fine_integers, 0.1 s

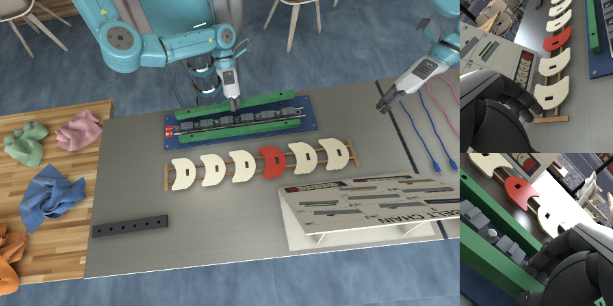R 288 123 66, 0 -1 -100, 100 0 0, 15, tips 14 31 124, 24 61 126, 7 62 125. L 416 572 153, 0 0 -100, -58 81 0, 56, tips 15 -11 124, 21 -82 126, 4 -83 125. Base. Camera 751 121 736, -38 -5 -93, 11 99 -10
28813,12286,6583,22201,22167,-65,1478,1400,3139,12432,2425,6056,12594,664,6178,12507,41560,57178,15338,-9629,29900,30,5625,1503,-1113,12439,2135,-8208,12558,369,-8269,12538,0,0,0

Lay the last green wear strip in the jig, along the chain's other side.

28797,12335,6614,22159,22241,-29,34,1592,4861,11911,2185,5092,12271,613,5467,12214,41569,57164,15354,-9628,29899,22,5637,1534,-1145,12432,2134,-8226,12559,371,-8275,12535,-8,17,0
